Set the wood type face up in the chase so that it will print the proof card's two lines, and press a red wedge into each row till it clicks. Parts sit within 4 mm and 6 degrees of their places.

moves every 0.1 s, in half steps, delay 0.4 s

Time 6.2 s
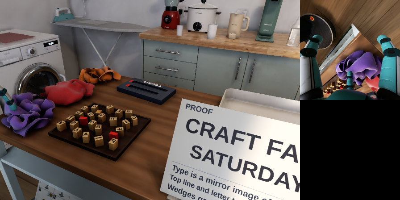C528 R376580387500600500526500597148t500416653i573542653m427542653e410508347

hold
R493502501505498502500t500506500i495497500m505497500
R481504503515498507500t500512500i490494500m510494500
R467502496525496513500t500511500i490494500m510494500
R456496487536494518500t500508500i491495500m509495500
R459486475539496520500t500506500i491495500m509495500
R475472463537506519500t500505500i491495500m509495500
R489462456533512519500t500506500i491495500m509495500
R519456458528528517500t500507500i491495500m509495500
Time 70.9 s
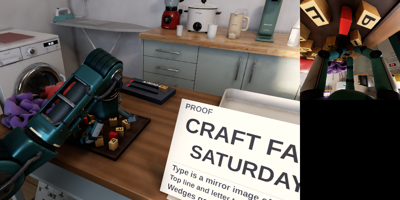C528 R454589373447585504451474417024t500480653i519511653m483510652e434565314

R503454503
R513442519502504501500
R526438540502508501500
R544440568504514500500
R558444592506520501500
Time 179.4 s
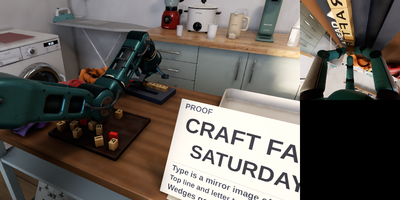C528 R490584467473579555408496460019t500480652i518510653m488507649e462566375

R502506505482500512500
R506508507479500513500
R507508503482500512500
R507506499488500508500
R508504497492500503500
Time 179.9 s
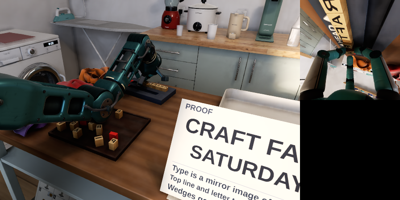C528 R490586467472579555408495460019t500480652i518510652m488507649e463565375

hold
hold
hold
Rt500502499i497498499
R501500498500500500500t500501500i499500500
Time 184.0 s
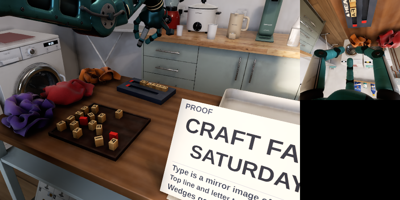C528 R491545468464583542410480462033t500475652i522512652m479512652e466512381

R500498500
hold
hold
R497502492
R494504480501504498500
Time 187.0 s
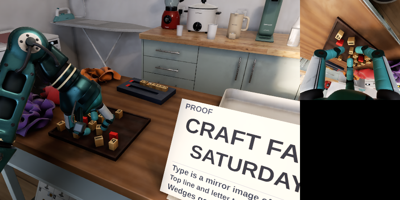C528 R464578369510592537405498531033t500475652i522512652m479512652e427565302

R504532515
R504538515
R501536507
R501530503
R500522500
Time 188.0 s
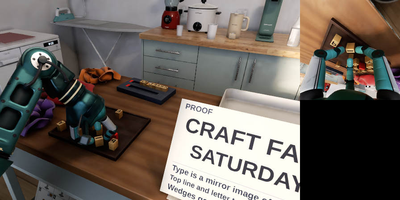C528 R464589371510592537405498531033t500475652i522512652m479512652e426565299

hold
Rt500504500i496498500m504498500
hold
Rt500504500i496498500m504498500
Rt500504500i496498500m504498500
Rt500502499i497498498m503498498
Rt500504498i494497497m505497497
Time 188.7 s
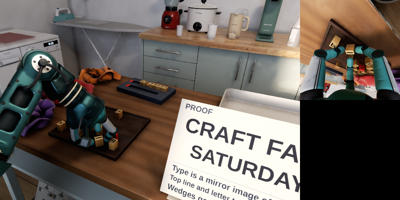C528 R464589371510592537405498531031t500476652i521512652m480512652e426564298

R500498500
R500492500t500505499i494496498m503498499
R500478500
R500464500
R501452507500498500500
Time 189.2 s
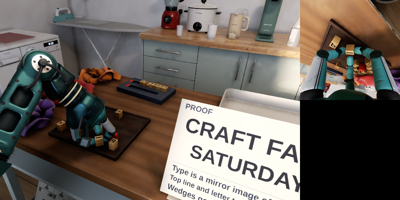C528 R464589371510592537405498531022t500479652i518510652m486508651e426564298

R504444520500496500500
R510442546501492498500
R518446578502484496500
R522450602502480496500
R526452613502478496500
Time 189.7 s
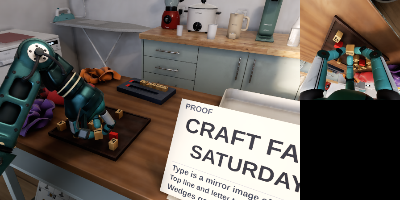C528 R464582372510592537405498530019t500480653i518510652m489506650e427565303

R525452614502476496500
R526452613502476495500
R526452613504478495500
R526452613504478495500
R526452613504478495500
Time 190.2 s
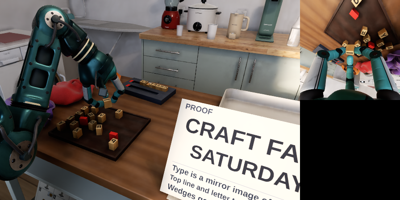C528 R469568392507592539401500517019t500480653i518510652m489506650e434563329

R526454613504476495500
R525454614505476498500
R525454614505478498500
R526456613506478496500
R526458613506478496500
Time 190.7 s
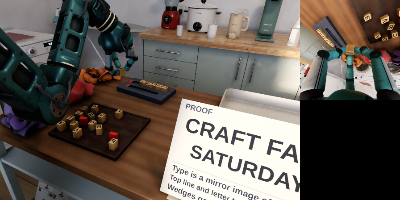C528 R475555422502591541400504496019t500480653i518510652m489506650e443551354

R523462605506478496500
R521466590505482498500
R516476571505486498500
R514484552505490498500
R508494532503494499500
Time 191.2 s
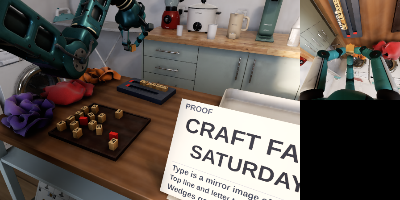C528 R482543452495590543403507475019t500480653i518510652m489506650e451532373

R502498514503498499500
hold
hold
hold
R500504500
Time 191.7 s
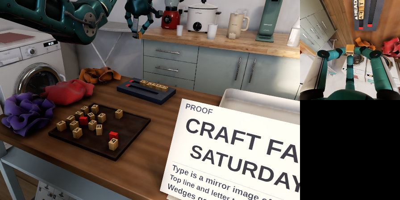C528 R486537469491589545407509463019t500480653i518510652m489506650e455516381

R500512500e500512500
R500524500e500524500
R500536500e500536500
R500546500e500542500
R500554500e499546497
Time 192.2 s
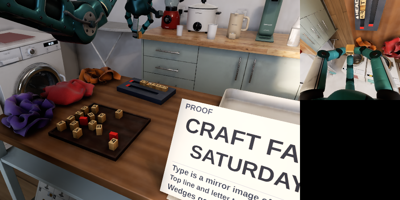C528 R486537470491589545407510463019t500480653i518510652m489506650e455517381

R500548500e501544498
R500542500e500542500
R500540500e500542500
R500542500e500542500
R500544500e500542500
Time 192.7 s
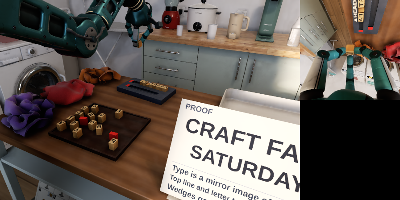C528 R486547470491589545407510463019t500480653i518510652m489506650e455526381

R500542500e500540500
R500538500e500540500
R500542500e500542500
R500542500e500542500
R500542500e500542500
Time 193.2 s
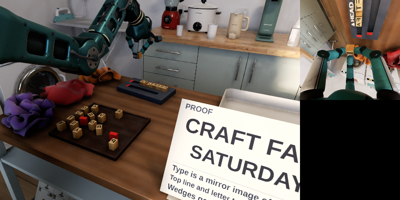C528 R486559470491589545407510463019t500480653i518510652m489506650e455537381

R500542500e500542500
R498542499e500542500
R498540499e500542500
R500540500e502540501
R500532500e501536503
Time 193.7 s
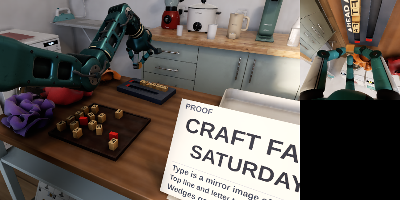C528 R486570470491589545407510463019t500480653i518510652m489506650e455548381

R500522500e503528503
hold
R500502500
hold
hold
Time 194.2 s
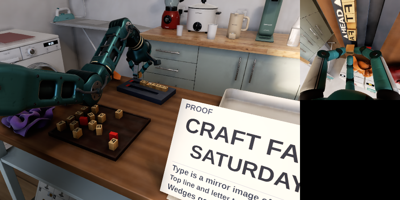C528 R486580470491589545407509463019t500480653i518510652m489506650e455559381

hold
R499510502501498498500
R499518502502496496500
R497524501
R498526499
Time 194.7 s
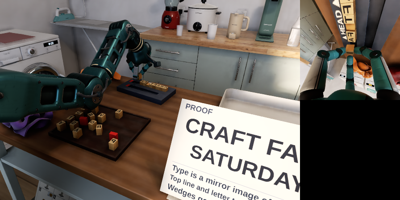C528 R486581470491589545407510463019t500480653i518510652m489506650e455560381

R500522500
R500512500
R499506497
R496502494499500502500
R498502499490500507500
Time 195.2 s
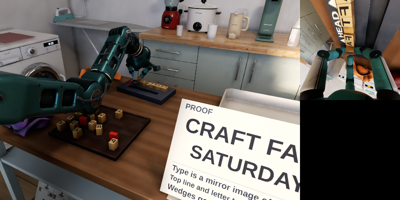C528 R486586470492588546408511462019t500480653i518510652m489506650e454563380

R502504505482500512500
R506506507479500513500
R506504505482500512500
R506502501488500508500
R507502499494502504500
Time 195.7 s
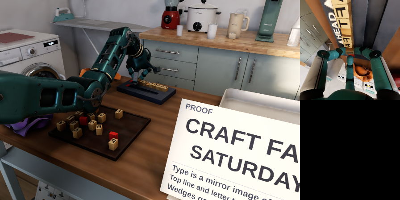C528 R485587470490589544408509462018t500480653i517510652m489506650e454563380

R508502497
R508502497t500505497i495497498
hold
hold
hold
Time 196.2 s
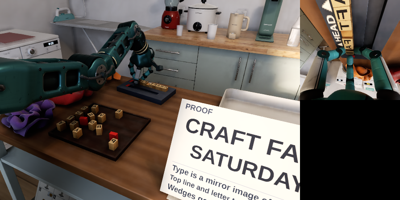C528 R487588470482593531408495462018t500480653i517510652m489506650e458548385

Rt500504499i497498499
Rt500501500i499499500
R500500500t500499500i501500500
R499500502i501501500m499501500
R499500502t500498499i502501500m498501500
R499498502t500498499i503501500m497502500
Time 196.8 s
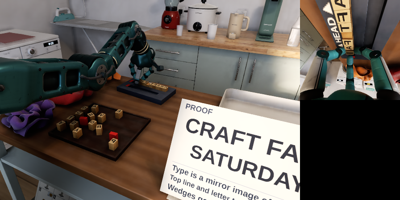C528 R487588470482593531408495462018t500479652i517510652m489506650e458548385

R499492502t500498500
R499488502i502501500
R500490500m495503501
Ri501501500m494503502
Rm494503502
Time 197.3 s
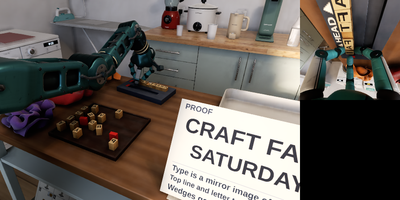C528 R487588470483593531408496462023t500477652i519511652m487507650e458548385

Rm496502502
R500500500
R498494499e500492500
R498482499e500482500
R500470500e500470500
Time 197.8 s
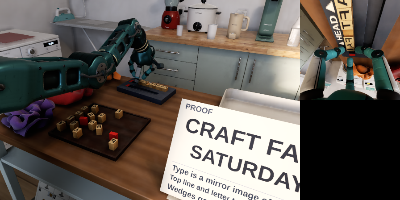C528 R487586470483593532408496462030t500475652i521512652m481511651e458547386

R500462500e502460501
R500450500e502452501
R500442500e501448503
R500448500e501452503
R500458500e500458500
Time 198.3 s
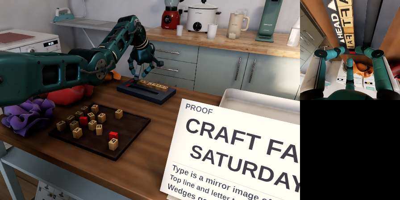C528 R487582470482593532408496462032t500475652i521512652m479512652e458544386

R500462500e500460500
R500462500e500460500
R500460500e500458500
R500458500e500458500
R500460500e500460500
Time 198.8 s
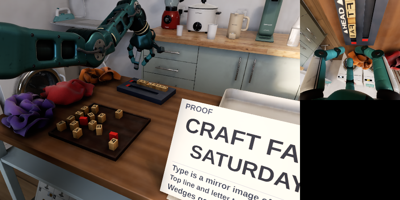C528 R487569470483593532408496462032t500475652i521512652m479512652e458531386

R501464498e500462500
R500462500e500460500
R500460500e500460500
R500460500e500460500
R500460500e500460500
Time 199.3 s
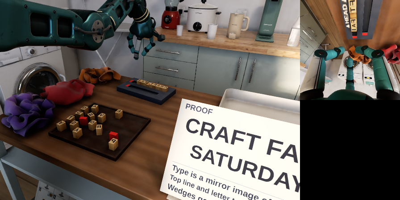C528 R487558470483593532408496462032t500475652i521512652m479512652e458521386

R500462500e500462500
R500466500e500464500
R500474500e499466497
R500484500e499476497
hold
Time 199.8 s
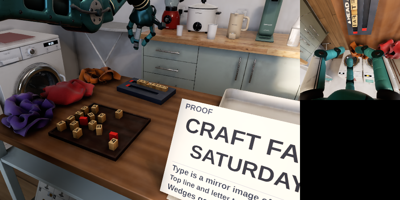C528 R487548470483593532408496462032t500475652i521512652m479512652e458510386

hold
R500500500
R500498500
hold
R499500493
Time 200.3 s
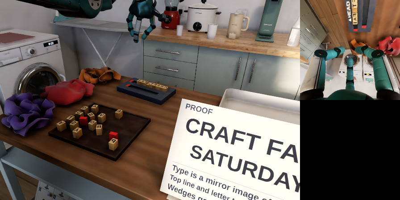C528 R487542470482593532408496462032t500475652i521512652m479512652e458503386

R496504480502496501500
R491512461501492503500
R485522436502488505500
R479530414501484507500
R475540395503478508500
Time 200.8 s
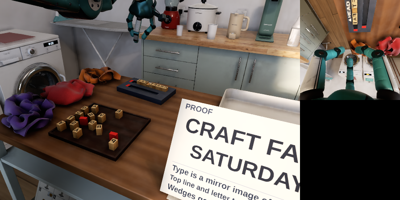C528 R487542470483593532408496462032t500475652i521512652m479512652e458504385

R472544382502476510500
R470548377502476510500
R471548379502476510500
R472550382501476512500
R472550382500476511500
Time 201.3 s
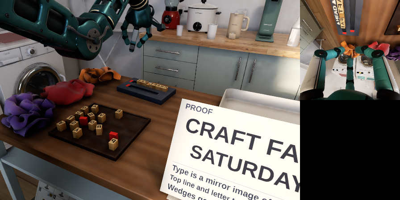C528 R483548452475592532413493451032t500475652i521512652m479512652e458527373

R472550382500476511500
R472552382500476511500
R473552380500476511500
R474550387500476511500
R475546399500478511500
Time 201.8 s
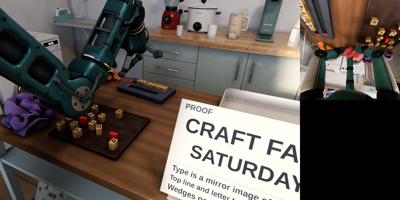C528 R475560420462588527426489434032t500475652i521512652m479512652e455549350

R480540418499482508500
R485532441499488506500
R490524463498492504500
R497516483
R500510496
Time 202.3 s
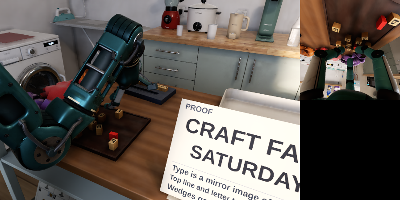C528 R467573390450585519442484420032t500475652i521512652m479512652e448561328

hold
R500504500
R500502500
hold
hold
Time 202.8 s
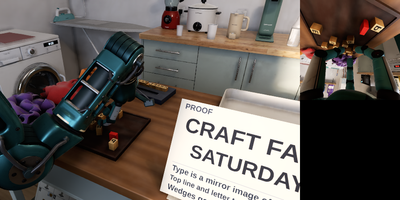C528 R465578381447583515447482417032t500475652i521512652m479512652e444563322

R487514505
R477528507
R480534506
R489530504
R495528502
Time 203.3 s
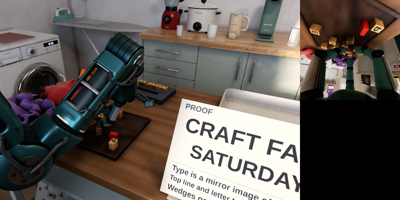C528 R465579381447583515447482417032t500475652i521512652m479512652e444563322

R500522500
R500516500
R500510500
R500506500
hold
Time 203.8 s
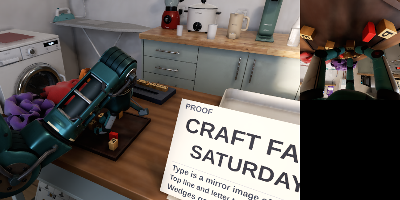C528 R461587383447583515448481417032t500475652i521512652m479512652e439564319

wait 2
Rt500504500i496498500m504498500
R498500499500498500500
Rt500504500i496498500m504498500
Rt500499500i499500500m501499500
Rt500503499i496498498m504498498
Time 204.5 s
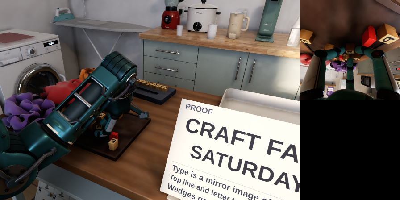C528 R461589383447583515447482417032t500475652i521512652m479512652e438564318

Rt500505498i494496497m505497497
R502498501
R500492500500502500500m503498499
R500478500
R500462500
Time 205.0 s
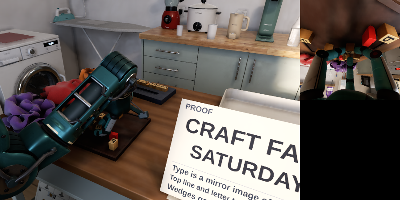C528 R461589382447583515448482416024t500478652i518511652m484509652e438564318

R502450510500502500500
R506442525502504501500
R514440552502508501500
R521442584504516500500
R525444605504520500500
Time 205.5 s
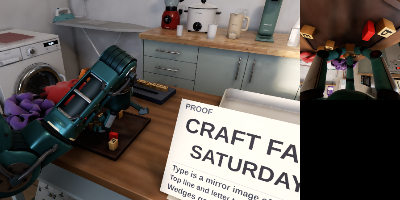C528 R461584383447583515447482417019t500480652i518510652m488507650e440564319

R526446613506520501500
R526444613507522499500
R527446611508522497500
R527446611508522497500
R528448613505522498500
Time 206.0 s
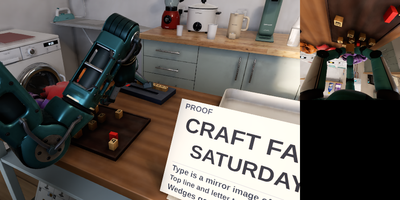C528 R465569399449583523439484423019t500480652i518510652m489507650e450559333

R527448615505522498500
R528448613508524497500
R528448613508524497500
R528450613506522496500
R527454606506520496500
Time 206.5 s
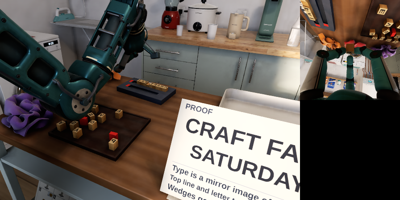C528 R472554429455582536425488435019t500480652i518510652m489507650e457547353

R524462592506520496500
R518472572506516496500
R514482552503512497500
R508492530
R505498513501504498500
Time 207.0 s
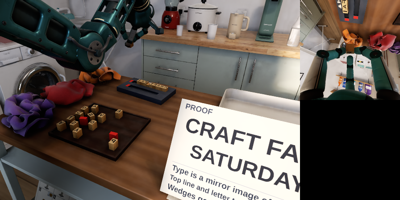C528 R480541459465580548414492450019t500480652i518510652m489507650e460528372

hold
hold
hold
R500504500
R500512500e500514500
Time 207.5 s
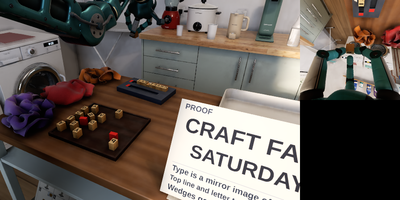C528 R483536472470580552410495457019t500480652i518510652m489507650e460517379

R500524500e500526500
R500536500e500538500
R500544500e501544498
R500554500e499552497
R500558500e500554496
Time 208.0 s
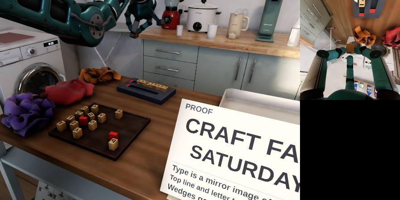C528 R483537472471580553410495458019t500480652i518510652m489507650e460518379

R500556500e499552497
R500550500e501548498
R500544500e500546500
R500546500e501548498
R500546500e500548500
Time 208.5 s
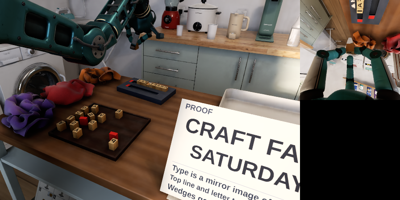C528 R483550472471580553410495458019t500480652i518510652m489507650e459530379

R500548500e501548498
R500546500e500548500
R500546500e500548500
R500546500e500546500
R500544500e500546500
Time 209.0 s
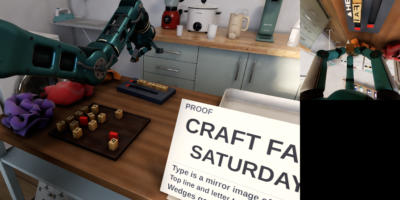C528 R483563472471580553410495458019t500480652i518510652m489507650e459543379

R500542500e500546500
R500536500e502542501
R500524500e502530501
R500512500
hold
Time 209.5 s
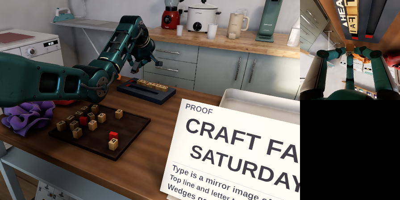C528 R483575472471580553410495458019t500480652i518510652m489507650e459555379

hold
hold
hold
R500508500503500499500
R501516498504500495500
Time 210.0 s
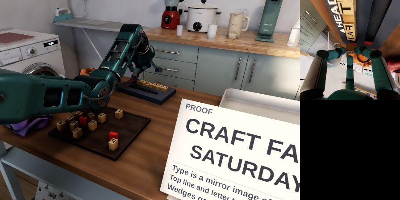C528 R483580472471580553410495458019t500480652i518510652m489507650e460561379

R501524498
R498526499
R498522499
R500514500
R499504497
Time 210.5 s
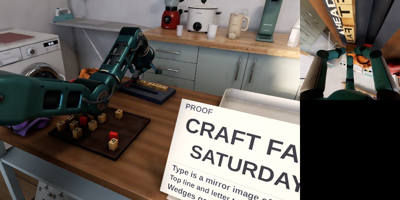C528 R483582471472579554409498458019t500480652i518510652m489507650e459563378

R496502494497500501500
R498502499490500507500
R502504505482500512500
R506508507479500513500
R509508504482500512500
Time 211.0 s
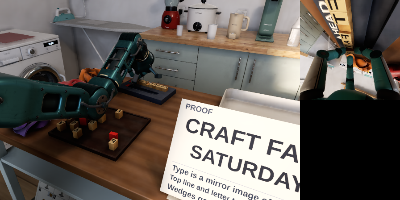C528 R483586471473579554409498458019t500480652i518510652m489507650e458566377

R508506501488500508500
R507502499494500504500
hold
hold
hold
